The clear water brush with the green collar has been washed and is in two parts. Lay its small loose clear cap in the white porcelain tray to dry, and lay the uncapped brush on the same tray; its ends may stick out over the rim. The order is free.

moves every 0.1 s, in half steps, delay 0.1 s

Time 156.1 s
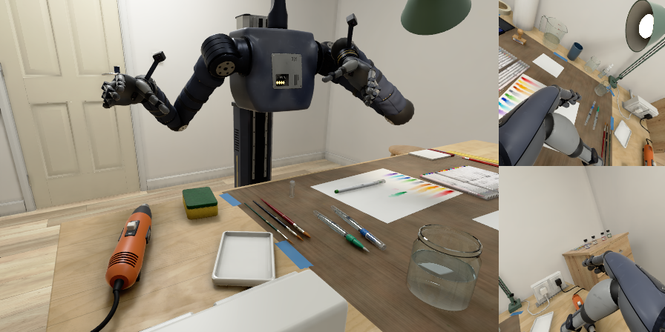C518 R440515412562536430443459429096t515488623i521606624m504606625r487607622l472604602e428544534 L560508441438542433422474556096t515512623i521394624m504394625r487393622l472396602e628533506

hold
Rm500498500
Ri498500500m500481499r500489501l500498501
Ri496500500m500456485r500458494l502476507
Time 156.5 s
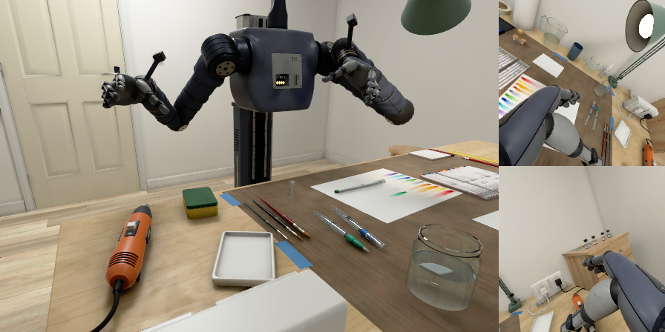C518 R440515412562536430443459429096t515488623i521606624m504601625r487604622l472604603e428544534 L560508441438542433422474556096t515512623i521394624m504394625r487393622l472396602e628533506

Ri495500500m502445462r502437467l506446496
Rm502458456r503449447l507439468
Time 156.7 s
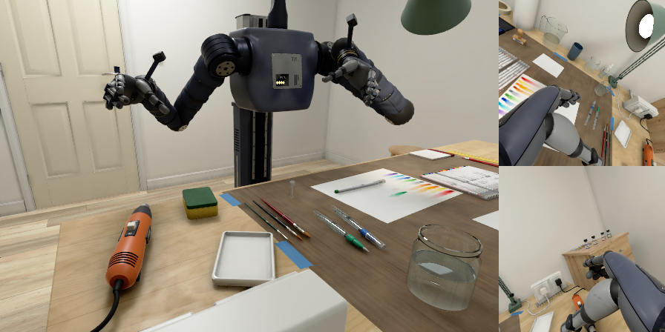C518 R440515412562536430443459429081t515488623i517606624m504562610r488563614l474577609e428544534 L560508441438542433422474556096t515512623i521394624m504394625r487393622l472396602e628533506

Ri498500500m502482469r502476456l505461455
Rl501489465
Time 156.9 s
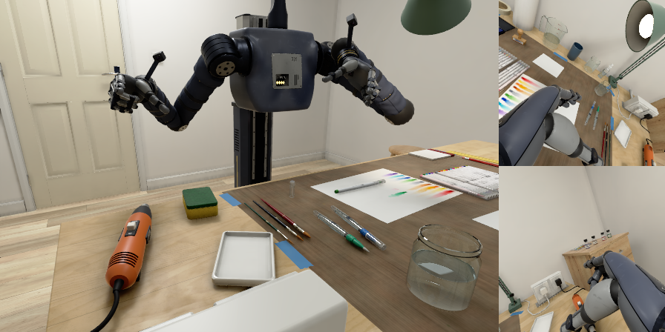C518 R440515412562536430443459429071t515488623i516604624m506544582r490540574l479538577e428544534 L560508441438542433422474556096t515512623i521394624m504394625r487393622l472396602e628533506

Rm500499494r500500496l500501483
Rt500501500i500499500m500500495r500501495
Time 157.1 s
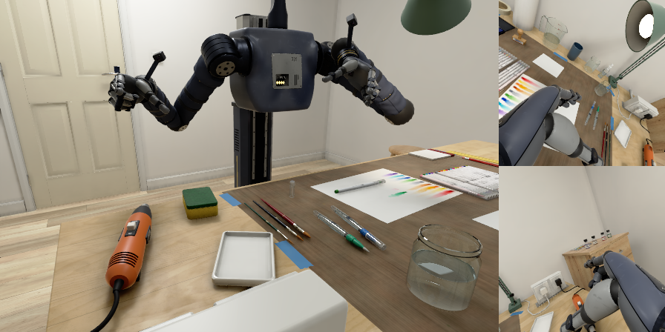C518 R440515412562536430443459429072t515488623i516605624m506544578r490539570l478539563e428544534 L560508441438542433422474556096t515512623i521394624m504394625r487393622l472396602e628533506

R505502497501498502500t500509501i500491501r500501496l501500497
R513506494504496502500t500513501i500488501
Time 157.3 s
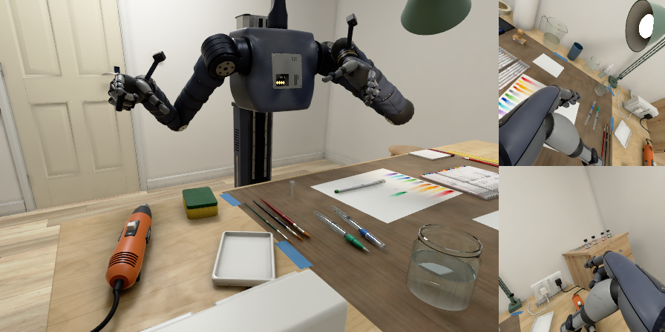C518 R441515412562536430443459428070t515489623i516604624m506544575r490540568l478539560e428544534 L560508441438542433422474556096t515512623i521394624m504394625r487393622l472396602e628533506

R526514489507490503500t500515501i500485501
R541522482510484505500t500513500i500486500
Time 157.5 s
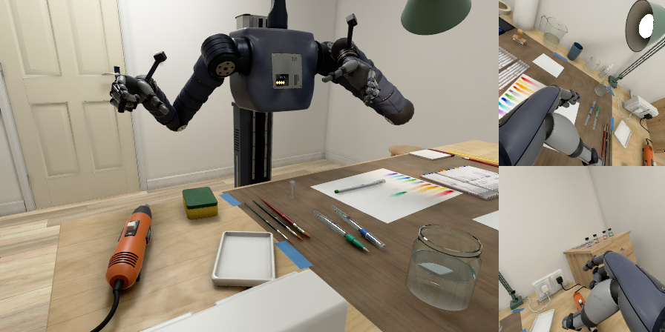C518 R443516411563538432445460426056t515498624i516595625m506544574r490540566l479539560e427544533 L560508441438542433422474556096t515512623i521394624m504394625r487393622l472396602e628533506

R556532477515480509500t500513500i500487500
R569536474519476512500t500514500i500488500
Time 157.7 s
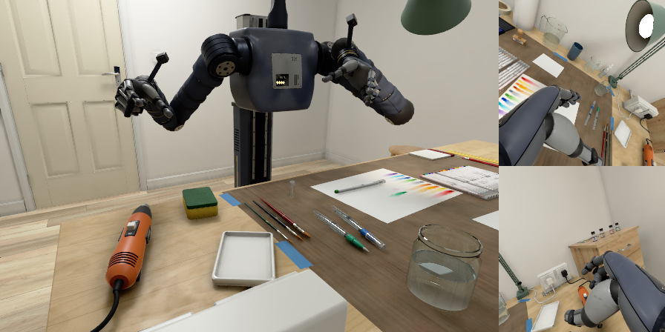C518 R450521408567545441454463419040t515508624i516583625m506544574r490540566l479539560e423543528 L560508441438542433422474556096t515512623i521394624m504394625r487393622l472396602e628533506

R577540476519474512500t500513500i500489500
R581544483519474512500t500503500i500496500
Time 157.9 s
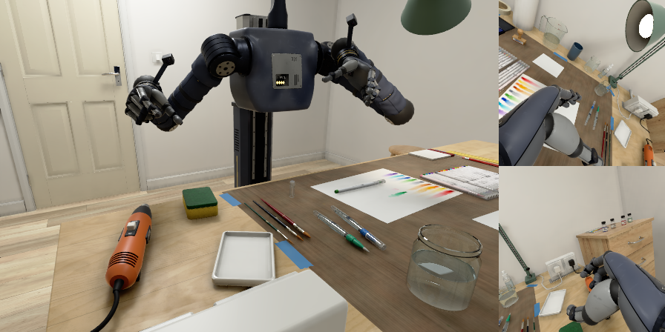C518 R458525406571552451464467413028t515517624i516576625m506544574r490540566l479539560e418542522 L560508441438542433422474556096t515512623i521394624m504394625r487393622l472396602e628533506

R585546490519476512500t501513498i501486498m500500498r500500497l500500498
R586544494519476512500t500502500i499498500m501500500r500500499l500500499
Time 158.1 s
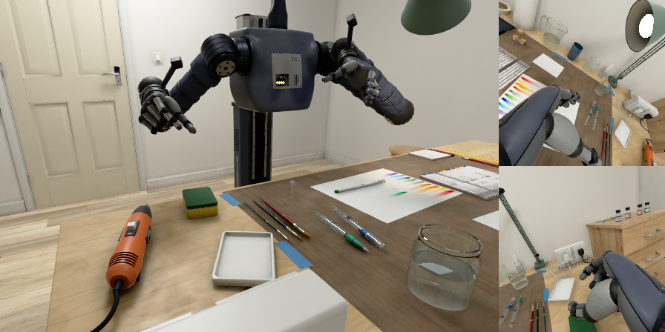C518 R465529405572556460471471409026t515518624i516575625m506544574r490540566l479539560e417542519 L560508441438542433422474556096t515512623i521394624m504394625r487393622l472396602e628533506

R587544500518476510500t500499500i499500500m500500501
R588544505516476511500t500508499i500492499m500500499r500501500
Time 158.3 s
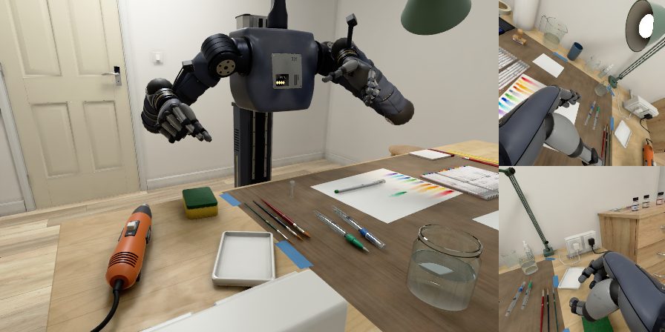C518 R478536405573563473483478404020t515522624i515571625m507544574r490540565l479539559e413542509 L560508441438542433422474556096t515512623i521394624m504394625r487393622l472396602e628533506

R587544507515478509500t500499500i500501500m500500501r500500501l500500501
R587544512515478509500
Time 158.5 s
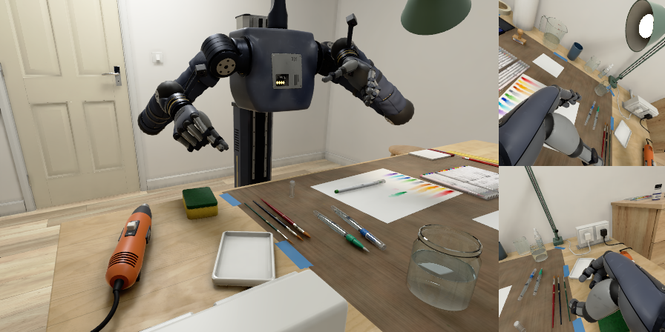C518 R487541406572567483492483402014t516526624i516566624m506543573r490540565l479539559e413542502 L560508441438542433422474556096t515512623i521394624m504394625r487393622l472396602e628533506

R588544516515478509500m500500501
R587544519515480509500
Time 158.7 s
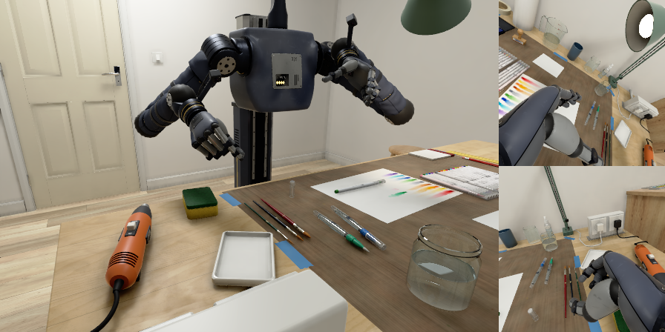C518 R497546408571570493501489401021t515522624i515571625m507543575r490540566l478539560e413543494 L560508441438542433422474556096t515512623i521394624m504394625r487393622l472396602e628533506

R580540519514482508500
R570534518511484507500
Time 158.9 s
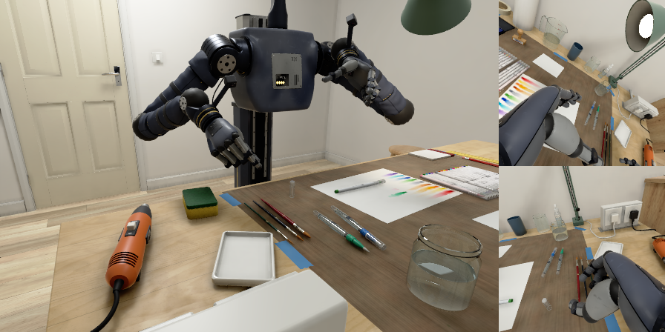C518 R504550410569572500507494400021t515521624i515572625m506544574r490540566l478539560e414544490 L560508441438542433421474556096t515512623i521394624m504394625r487393622l472396602e628533506

R553526514509488506500
R534516510507492503500
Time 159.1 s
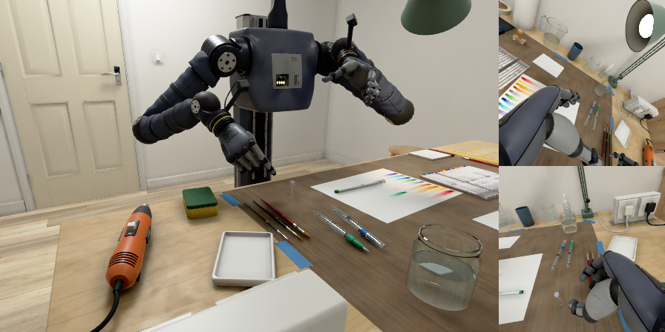C518 R512555412567574508513499401021t515521624i515572625m506544574r490540566l478539560e417546482 L560508441438542433422474556096t515512623i521394624m504394625r487393622l472396602e628533506

R517508504
R506502501
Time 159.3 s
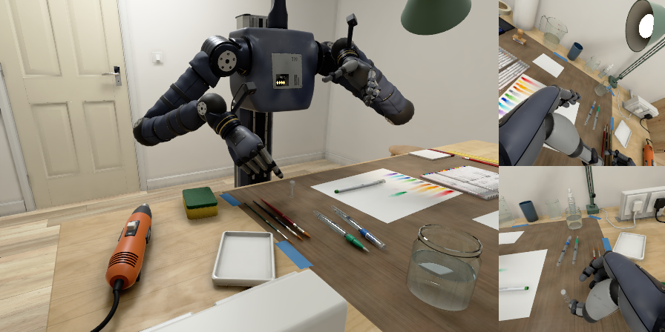C518 R514555413566574510515500401021t515521624i515572625m506544574r490540566l478539560e418546480 L560508441438542433422474556096t515512623i521394624m504394625r487393622l472396602e628533506

hold
hold
R501502502
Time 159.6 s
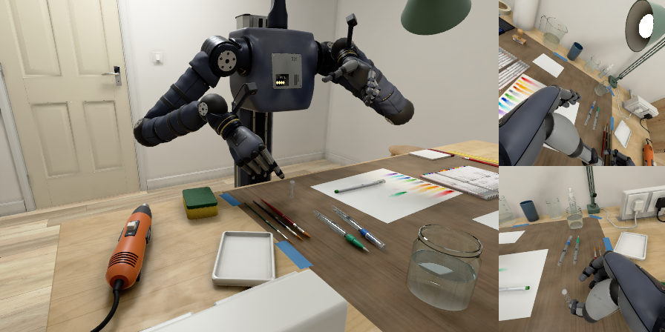C518 R514555413566574510515500401021t515521624i515572625m506544574r490540566l478539560e418546480 L560508441438542433422474556096t515512623i521394624m504394625r487393622l472396602e628533506

R508510502
R517520504
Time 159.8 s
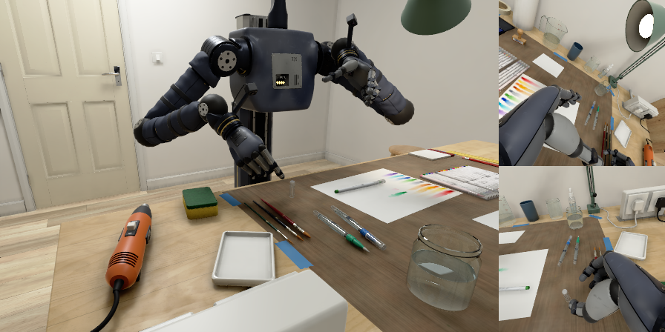C518 R515557413566574510515500401021t515521624i515572625m506544574r490540566l478539560e419547480 L560508441438542433422474556096t515512623i521394624m504394625r487393622l472396602e628533506

R527532502
R535538504
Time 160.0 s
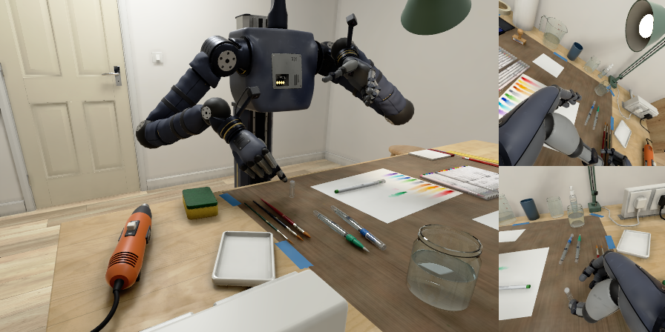C518 R517559414566574510515500401021t515521624i515572625m506544574r490540566l478539560e420548480 L560508441438542433422474556096t515512623i521394624m504394625r487393622l472396602e628533506

R531532504
R523524502
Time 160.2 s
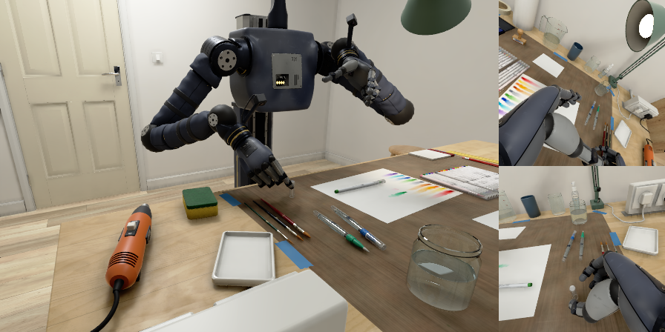C518 R521563414566574510515500401021t515521624i515572625m506544574r490540566l478539560e423551481 L560508441438542433422474556096t515512623i521394624m504394625r487393622l472396602e628533506

hold
R503504501
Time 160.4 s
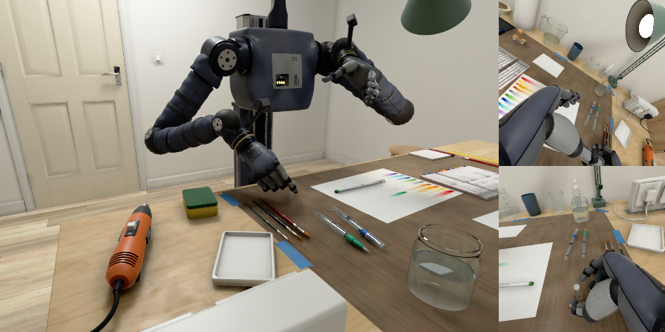C518 R523565414566574510515500401021t515521624i515572625m506544574r490540566l478539560e426553481 L560508441438542433422474556096t515512623i521394624m504394625r487393622l472396602e628533506

R500500500
hold
Rt500504500i500497500
Rt500505500
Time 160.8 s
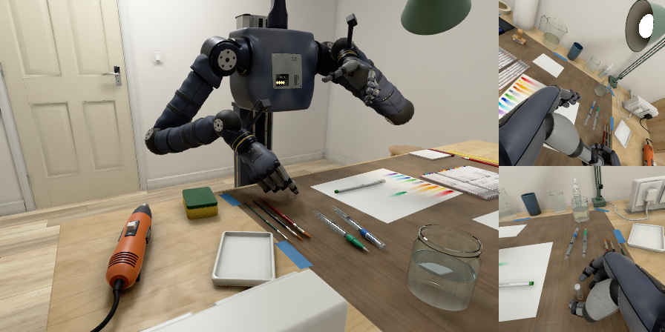C518 R523565414566574510515500401021t515521624i515572625m506544574r490540566l478539560e426553481 L560508441438542433422474556096t515512623i521394624m504394625r487393622l472396602e628533506

Ri500496500
Rt500504500i500496500
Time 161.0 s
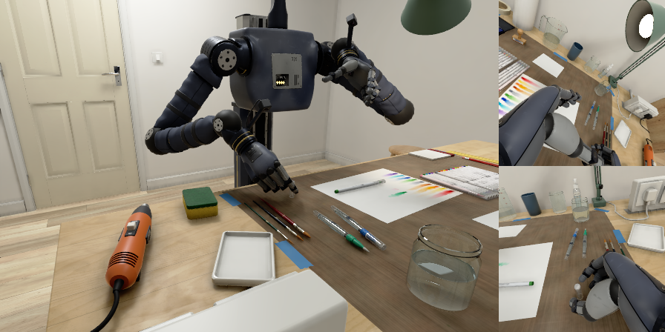C518 R523565414566574510515500401016t515525624i515569625m506543574r490540566l478539560e426553481 L560508441438542433422474556096t515512623i521394624m504394625r487393622l472396602e628533506

hold
Rt500503500i500496500
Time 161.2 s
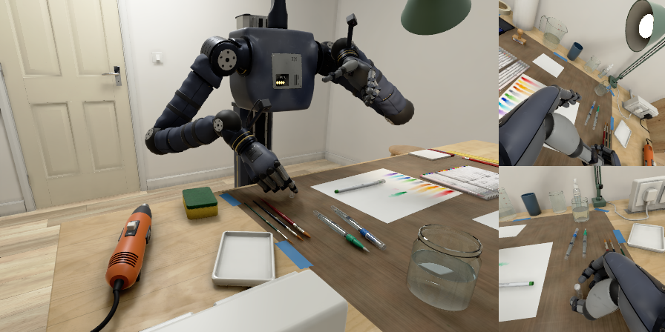C518 R523565414566574510515500401014t515527624i516567625m506543574r490540566l478539560e426553481 L560508441438542433422474556096t515512623i521394624m504394625r487393622l472396602e628533506

Rt500503500i500496500
hold
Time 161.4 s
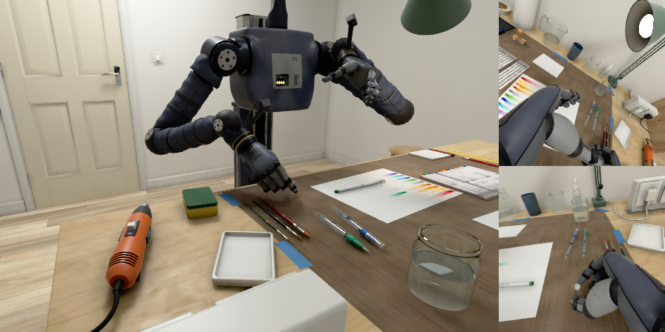C518 R523565414566574510515500401010t516529624i516564625m506543574r490540566l478539560e426553481 L560508441438542433422474556096t515512623i521394624m504394625r487393622l472396602e628533506

Rt500503500i500496500
Rt499503500i500496500
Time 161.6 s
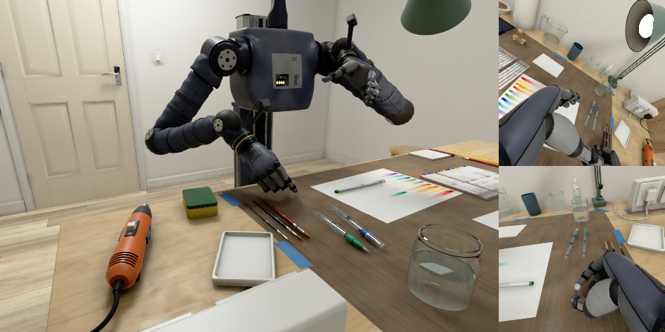C518 R523565414566574510515500401008t516530624i516563625m506543574r490540566l478539560e426553481 L560508441438542433422474556096t515512623i521394624m504394625r487393622l472396602e628533506

Rt499503500i500496500
Rt499503500i500496500
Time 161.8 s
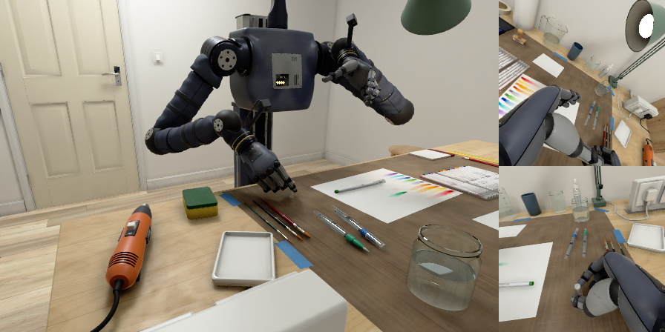C518 R523565414566574510515500401005t515532624i516560625m506543574r490540566l478539560e426553481 L560508441438542433422474556096t515512623i521394624m504394625r487393622l472396602e628533506

Rt500504500i500496500
Rt500504500i500495500
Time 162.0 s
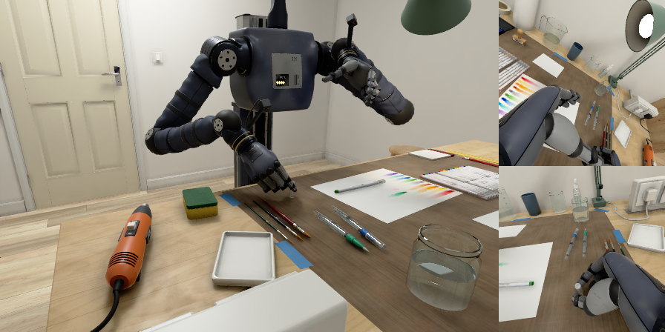C518 R523565414566574510515500401003t515533624i516559626m506543574r490540566l478539560e426553481 L560508441438542433422474556096t515512623i521394624m504394625r487393622l472396602e628533506

Rt501503499i501497499
Rt501505498i501495497m500500497r500500497l501500497
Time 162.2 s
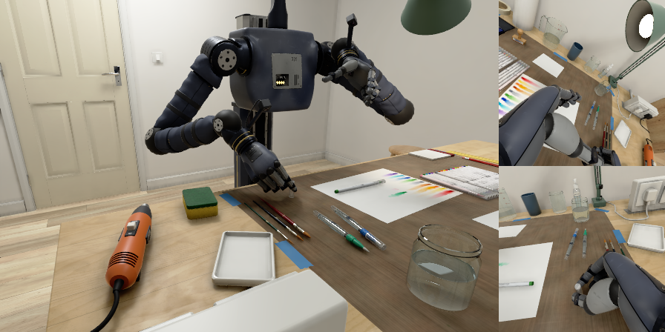C518 R523565414566574510515500401002t515534625i516558626m506543574r490540566l478539560e426553481 L560508441438542433422474556096t515512623i521394624m504394625r487393622l472396602e628533506

Ri501495498
Rt501508498i501493498m500500497r500500497
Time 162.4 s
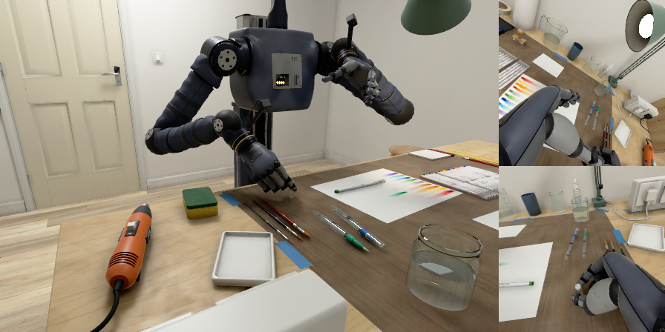C518 R523565414566574510515500401001t515534624i516557625m506544572r490540564l479539557e426553481 L560508441438542433422474556096t515512623i521394624m504394625r487393622l472396602e628533506

R500498500m500500497r500500497l501500498
R500488500498498501500i501492498m500500497l500500498
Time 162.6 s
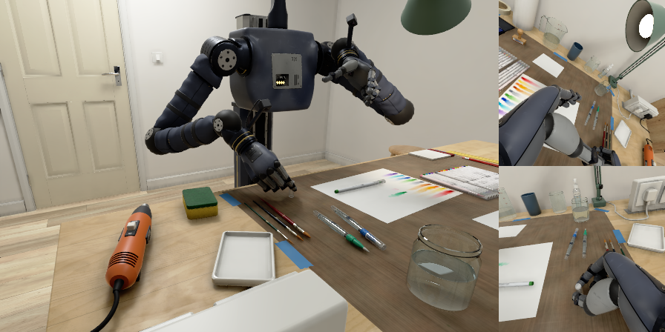C518 R523565414566574510515500401001t515535624i516557625m506544571r490540563l479539556e426553481 L560508441438542433422474556096t515512623i521394624m504394625r487393622l472396602e628533506

R499476498496494505500m500500497r500500497l500500498
R497460492489490509500m500500497l500501498
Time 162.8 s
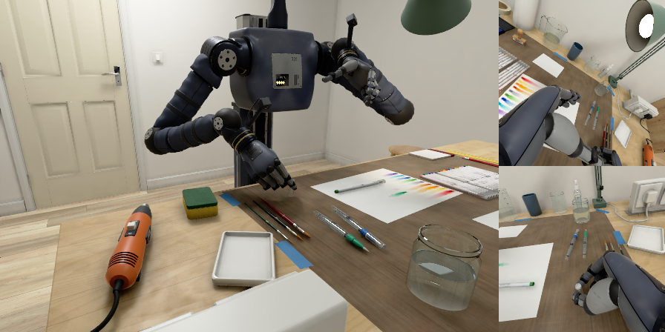C518 R523564414566575510516499401001t515535624i516557625m506544569r490540561l479539555e426553481 L560508441438542433422474556096t515512623i521394624m504394625r487393622l472396602e628533506

R495450484482484513500m500500497r500501498
R489460471480480517500t501508498m500500497r500501498l500501498
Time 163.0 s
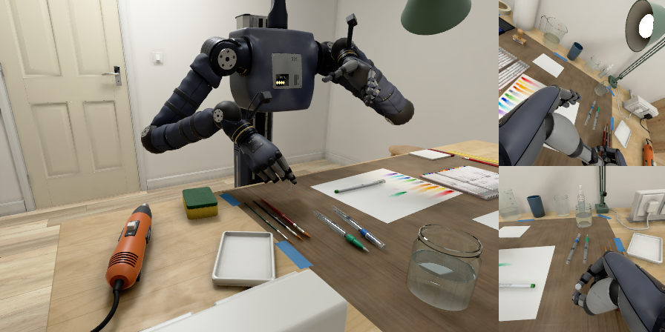C518 R522558412561579509523493403001t515534624i516557626m507544567r490540560l479540554e424549474 L560508441438542433422474556096t515512623i521394624m504394625r487393622l472396602e628533506

R485476460480480517500m500501498
R482488452478478518500i501492497m500501498r500501498l500501499
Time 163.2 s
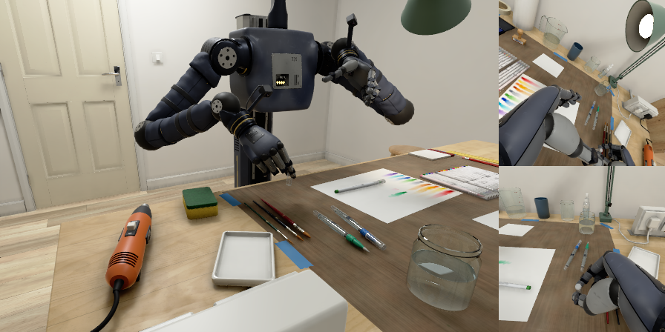C518 R520555408554584507531488406001t515535624i516557626m507544565r490541558l478540553e421544468 L560508441438542433422474556096t515512623i521394624m504394625r487393622l472396602e628533506

R481494450478478518500l500501499
R480498449478478518500t501509498r500501499
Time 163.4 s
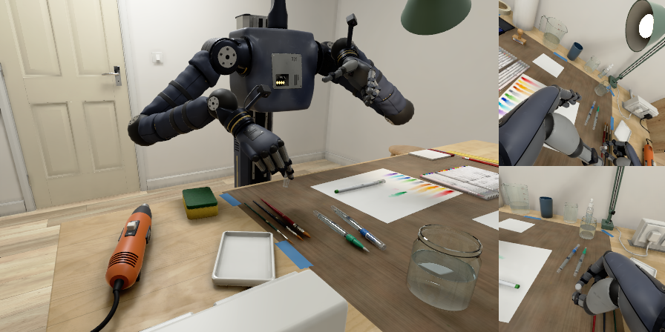C518 R518555402548588504540483410001t515534624i516556625m507545564r490541558l478541552e419539463 L560508441438542433422474556096t515512623i521394624m504394625r487393622l472396602e628533506

R480498449477478519500i501491497m500500499r500501499
R481498450477478519500l500500499
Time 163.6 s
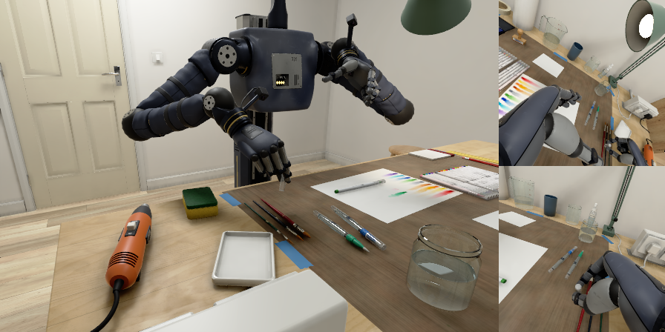C518 R516555398543590502547480414001t515534624i516556625m507545564r490541557l478541552e418537461 L560508441438542433422474556096t515512623i521394624m504394625r487393622l472396602e628533506

R481498450478478518500m500500499r499501499
R481498450478480518500
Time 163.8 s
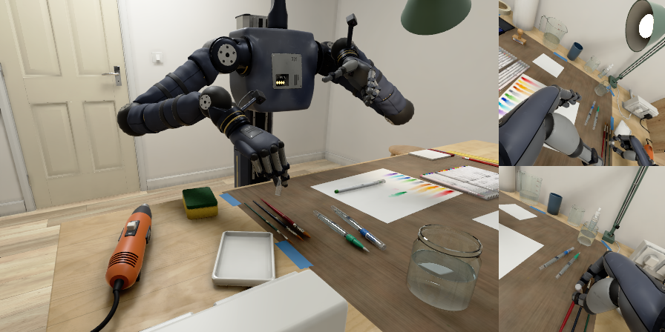C518 R513555391534594496558476422001t515535625i516556625m507545563r490542557l478541551e417531455 L560508441438542433422474556096t515512623i521394624m504394625r487393622l472396602e628533506

R480498449476480517500
R478500450477478519500
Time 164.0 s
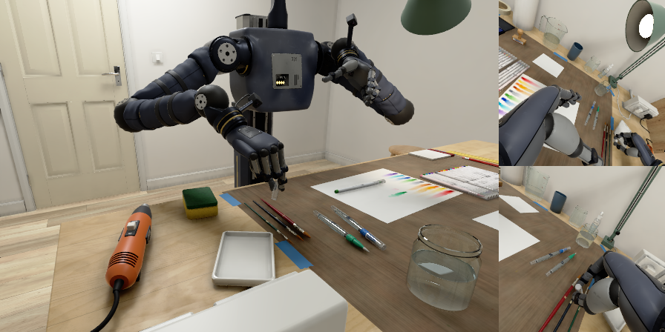C518 R511554385528595490565473429001t515535625i516556625m507545563r490542556l478541551e417528453 L560508441438542433422474556096t515512623i521394624m504394625r487393622l472396602e628533506

R479500452478478518500
R481500450478478518500
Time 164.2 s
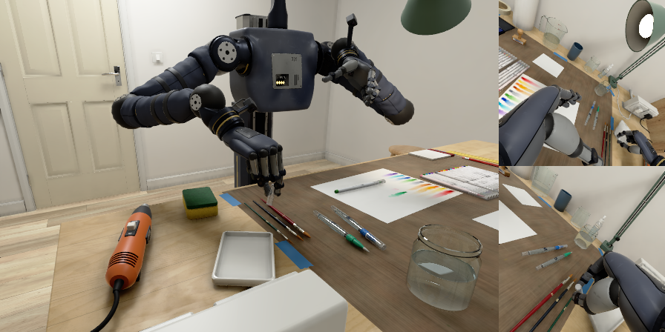C518 R509554381523596486571473435001t515535625i516556625m507545563r489542556l478541551e417526451 L560508441438542433422474556096t515512623i521394624m504394625r487393622l472396602e628533506

R481500450477478519500
R479500452477478519500
